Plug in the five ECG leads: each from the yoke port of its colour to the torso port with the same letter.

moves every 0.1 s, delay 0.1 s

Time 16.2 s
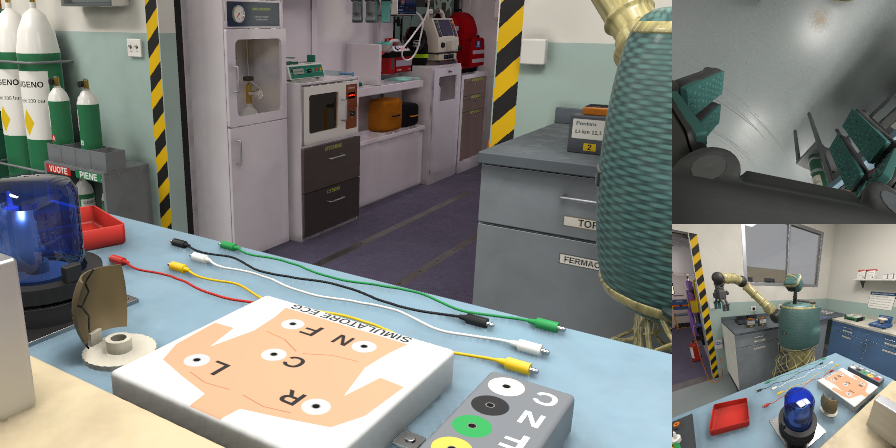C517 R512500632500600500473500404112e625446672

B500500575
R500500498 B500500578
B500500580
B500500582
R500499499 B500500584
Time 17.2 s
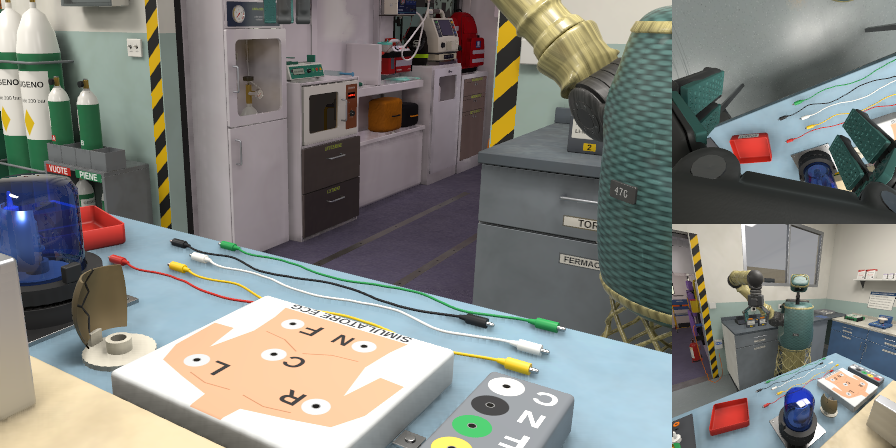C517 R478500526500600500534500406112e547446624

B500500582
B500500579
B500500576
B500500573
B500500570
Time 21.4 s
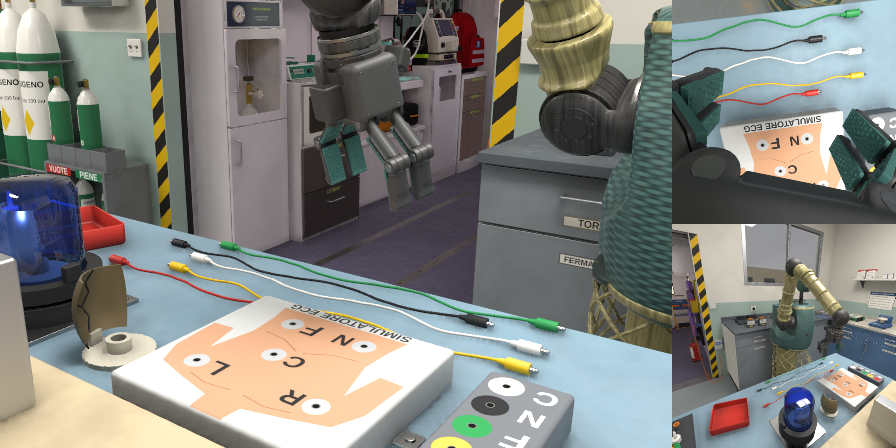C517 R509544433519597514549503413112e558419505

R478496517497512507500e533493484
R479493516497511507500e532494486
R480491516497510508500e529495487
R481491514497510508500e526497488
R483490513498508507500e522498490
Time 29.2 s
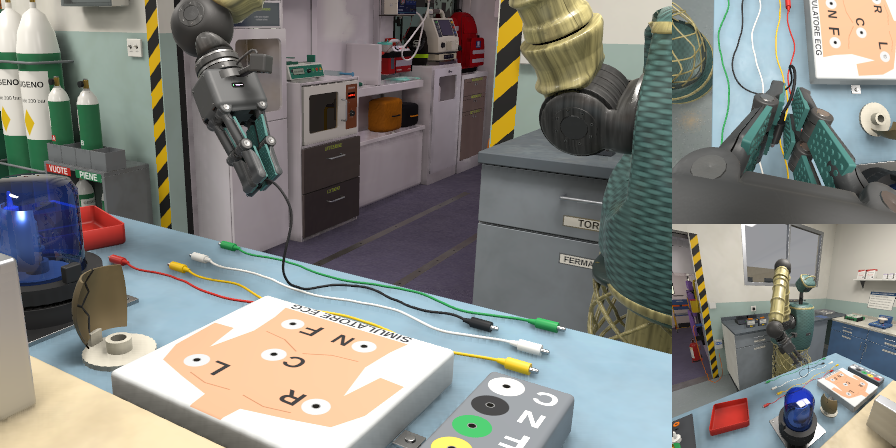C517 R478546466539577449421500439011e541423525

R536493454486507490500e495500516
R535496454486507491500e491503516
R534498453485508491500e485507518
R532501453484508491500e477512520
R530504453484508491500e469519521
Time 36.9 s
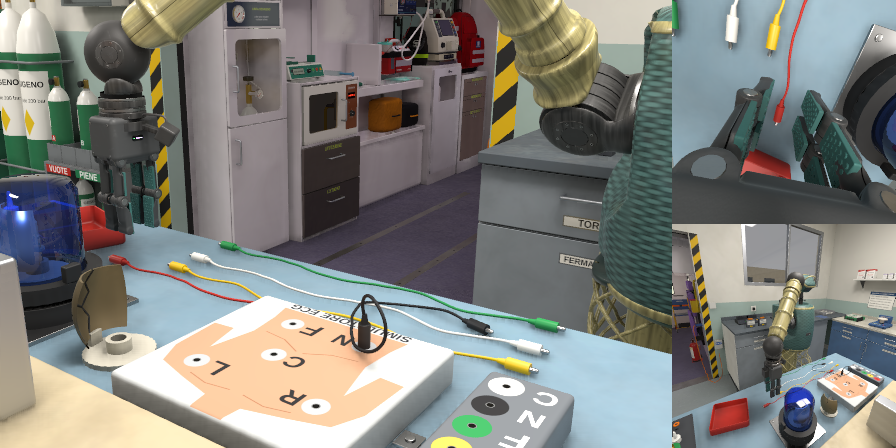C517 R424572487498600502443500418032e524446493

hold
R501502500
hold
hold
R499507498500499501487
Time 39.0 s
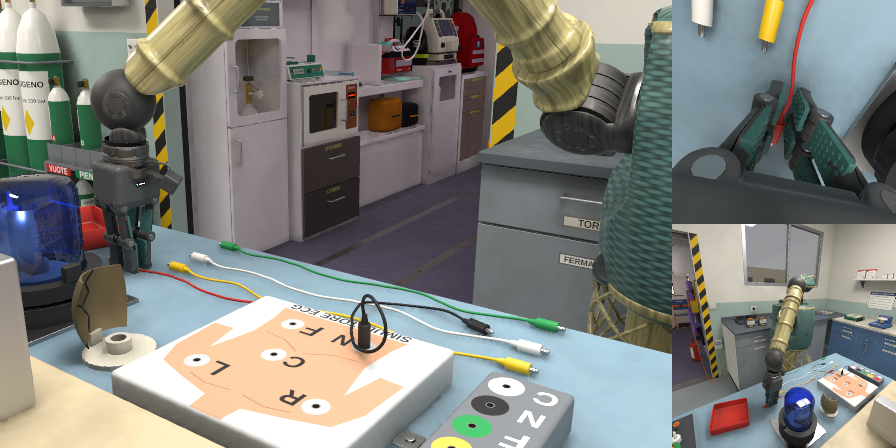C517 R423583487495600503446500416012e520451491

R502488499
R506473497499501499500e512487501
R514462494495504494500e513482510
R522460489492507489500
R529463485490508486500
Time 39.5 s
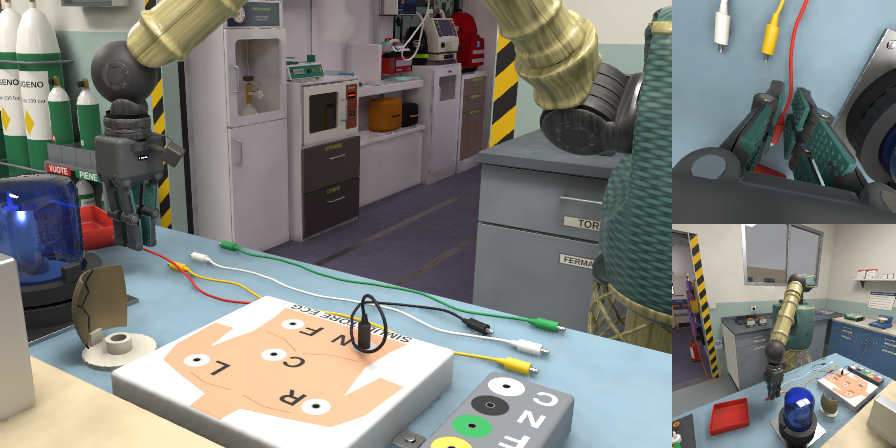C517 R428570484503600497441499419012e525444495

R535466482489508485500
R540468478488508486500
R543471475488508487500
R545475472489507487500
R544479469489507488500
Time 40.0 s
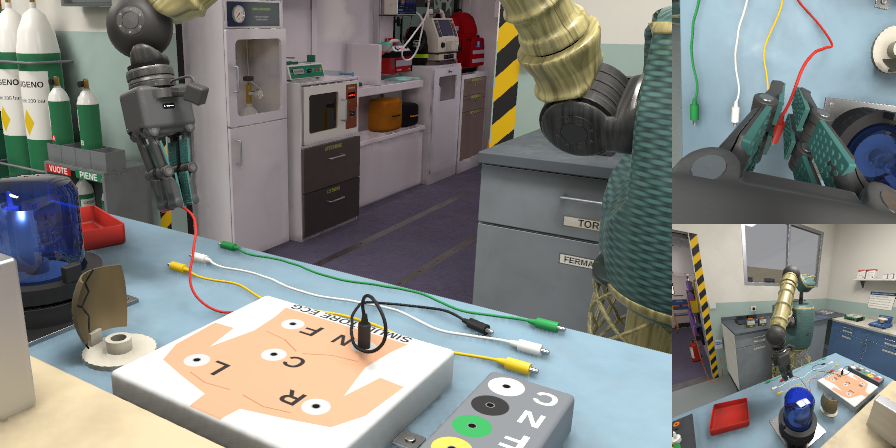C517 R451553471525593473429499430012e533433507

R543482467489507489500
R543484465489506489500
R542486463489506490500
R540488460488506491500e509491512
R538490457488507491500
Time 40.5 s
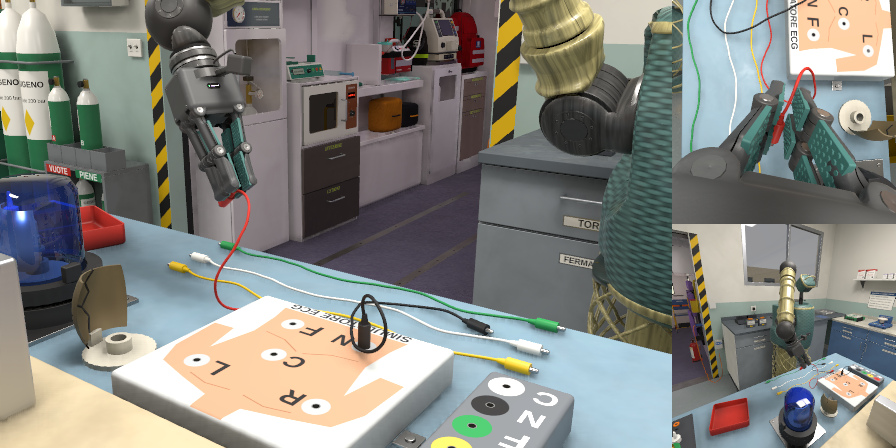C517 R471546454535582455422499438012e540426514

R536492456488507491500
R533495454488506491500
R531497453488506492500
R528498451488507492500e490505505
R526500449488507493500
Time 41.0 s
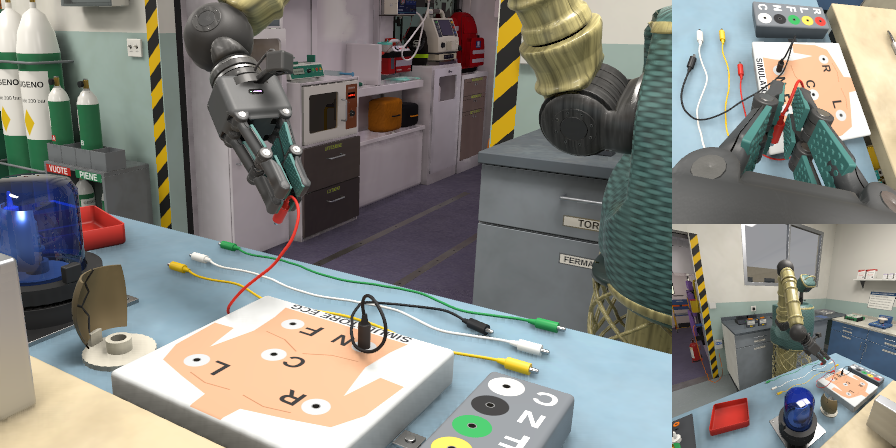C517 R488544429540564435415500447012e538426518

R523502448487507493500
R521505448486507493500
R517508447485507493500e466524502
R514510447485508493500e462530499
R510514448484509493500e456538499
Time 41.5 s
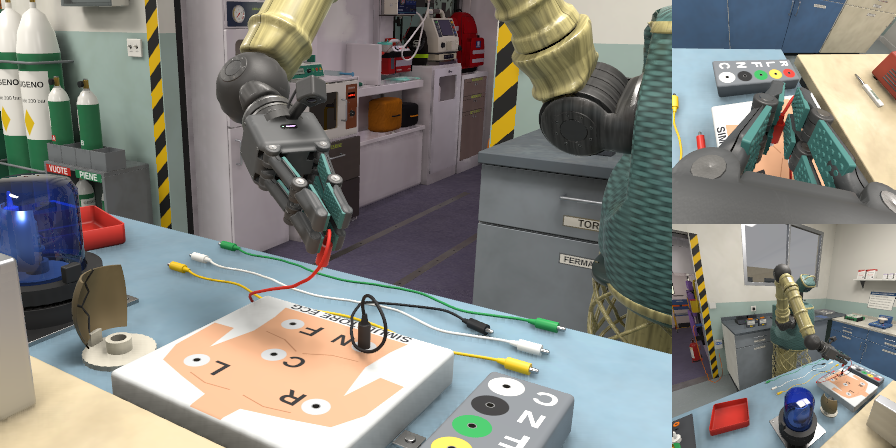C517 R499547401538541417409499458012e524436518

R505518453483509493500e452546498
R498522460483508494500
R493525467484508495500
R490525478488507496500
R489522488492505497500
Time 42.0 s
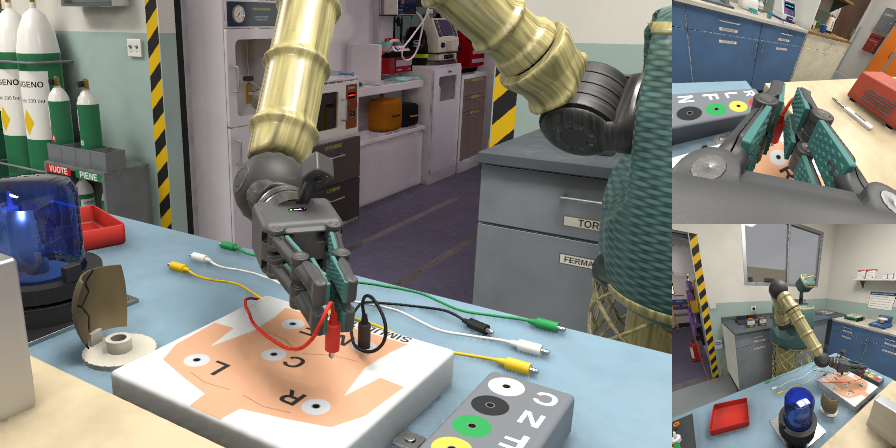C517 R497558382528514405404500471012e502461515

R493513495
R498505498
hold
R502499499
hold
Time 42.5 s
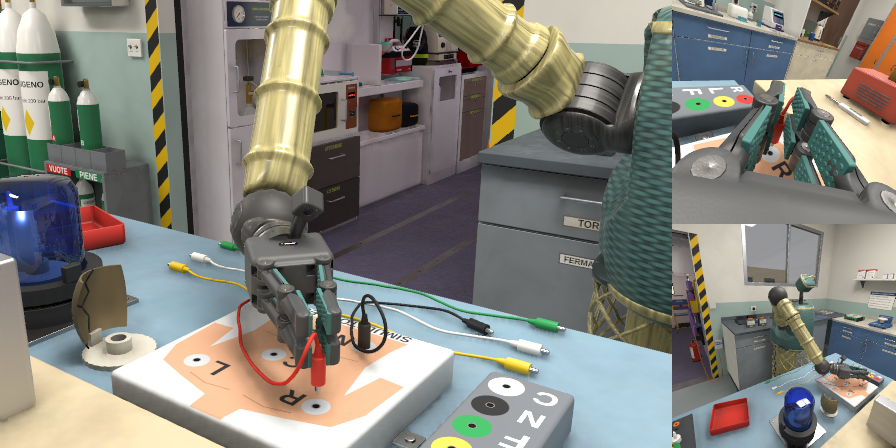C517 R496561380527510404404500473012e499466513

R500500500
R499502501
R499506500e499503496
R499508499499500500500e498505494
R500508499
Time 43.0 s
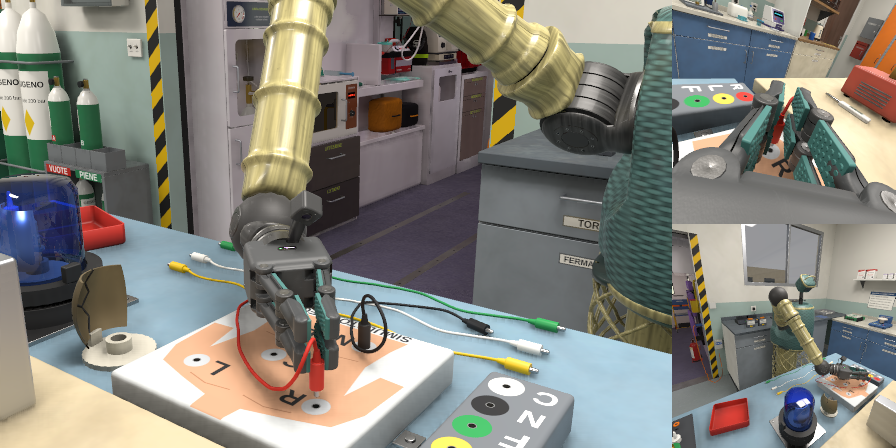C517 R495563380527510404404500473012e498467512

R500507500
R500505500
R501506500
R501509501
R500513501
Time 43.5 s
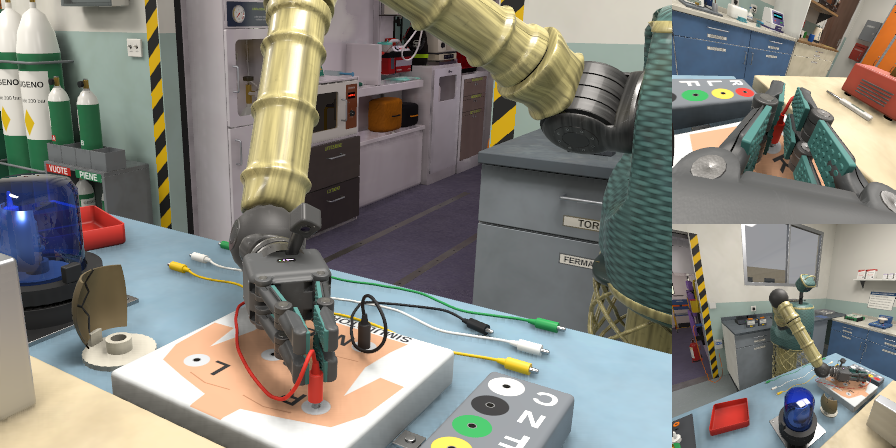C517 R495566380527509404404499473012e497469511

R499514501
R499514501
hold
R500510500
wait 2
R500505500502500500500
R500500500500500500500
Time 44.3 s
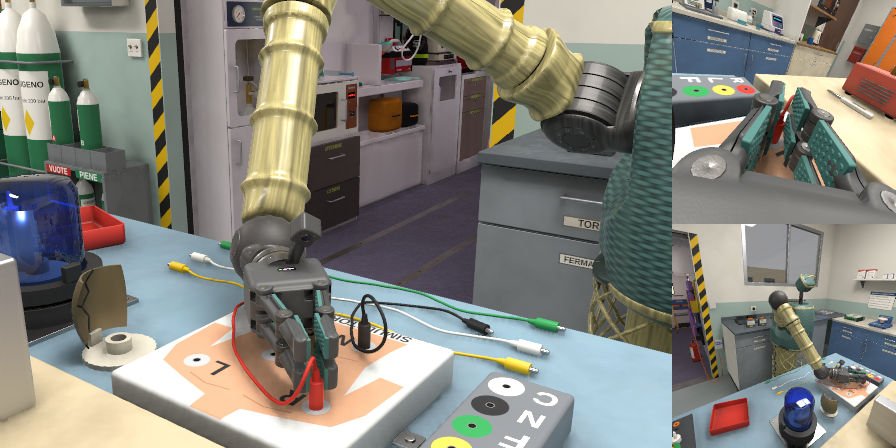C517 R495567380527507404404499473012e496471512

R500499501
hold
R500498500
hold
R500499500499500501510
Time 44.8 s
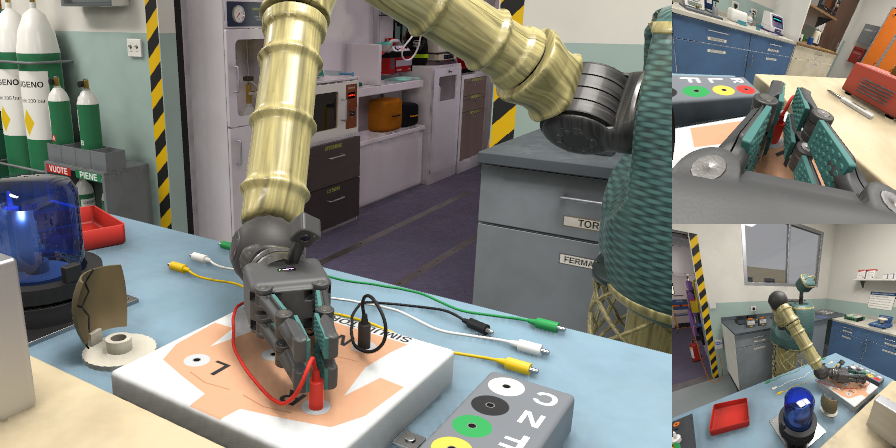C517 R495567380527507404404500473012e496471512

hold
R500499500500500500500
hold
R500498501501500500500
R498490507506500502500
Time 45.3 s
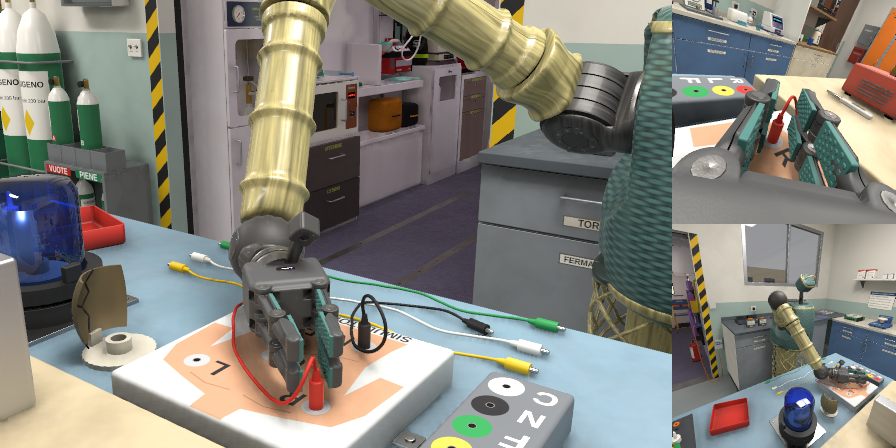C517 R495567381527506404404499473022e496471512

R497481514511500503500e522462509
R497474520515497504500e532451508
R495474524517495505500e537450505
R491476529517494506500e541452501
R489478533517494506510
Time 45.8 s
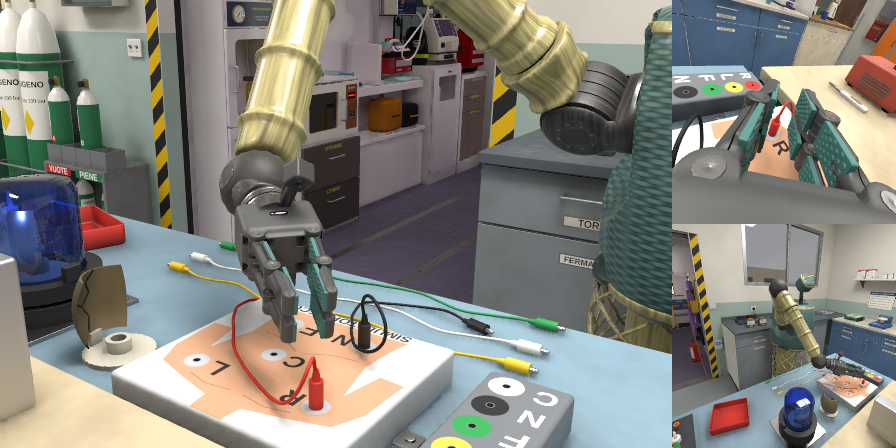C517 R491555392531533411405499467022e512448516

R488480535517494506500
R488481537517493506500
R486484540517493507500e542470485
R484486543517493508500e539475484
R484489546516492508500e534481486
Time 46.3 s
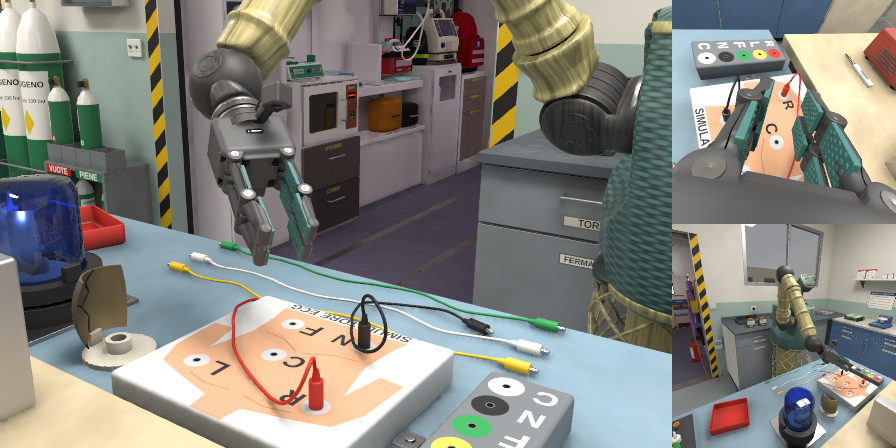C517 R484546413534561428410499456032e533430512

R484491548516492508500
R482494549516492508500
R482496551516492508500
R482500551515492509500
R481502551514492509500
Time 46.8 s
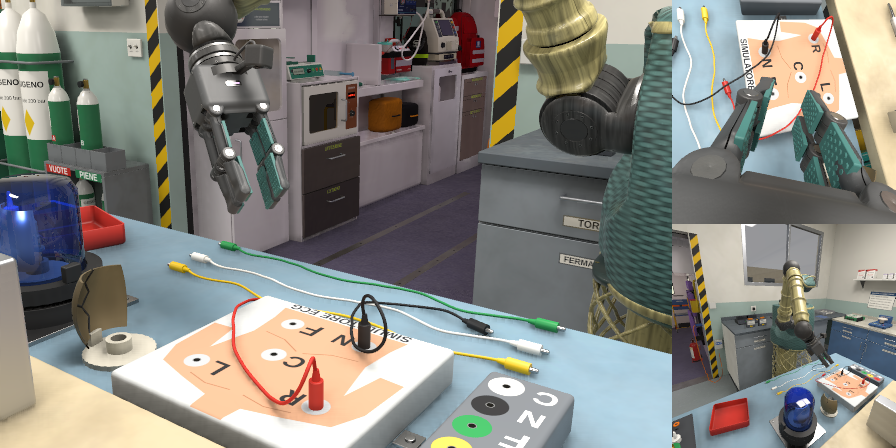C517 R475543437532581450416499445032e545425508

R481505551514492509500
R481508551513492509500e509499487
R481511550513492510500e506501487
R481515549513492510500
R482519548513491511500
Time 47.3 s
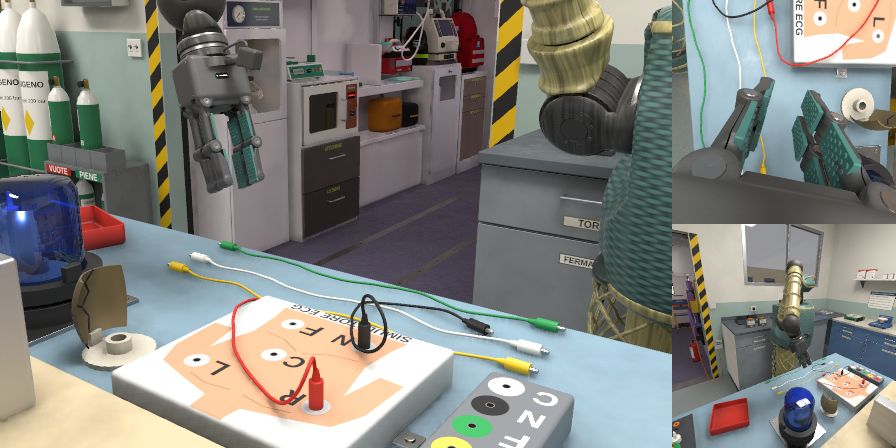C517 R464547466521595476426499433032e548424504

R482524546512491511500
R483530542512490511500
R485535538511490512500
R488540531510490512500
R491541523509490511500
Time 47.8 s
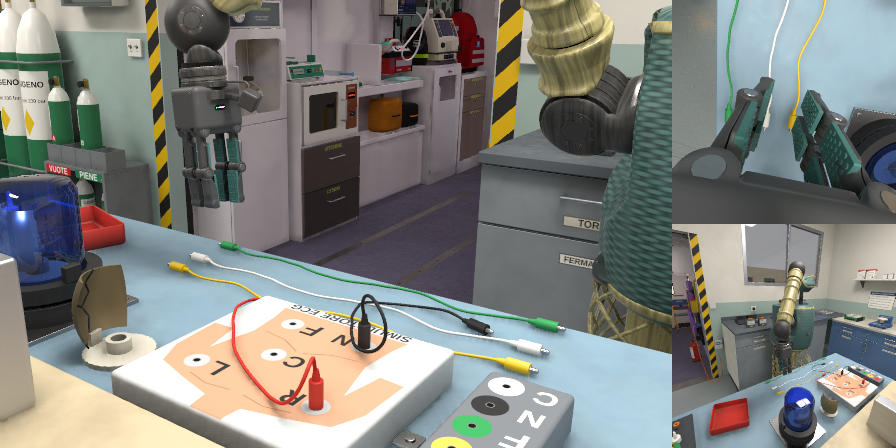C517 R455564488503600497439499421032e545428499

R495536514507493508500
R498529506504496504500
R500517502
hold
R501500499500500501500
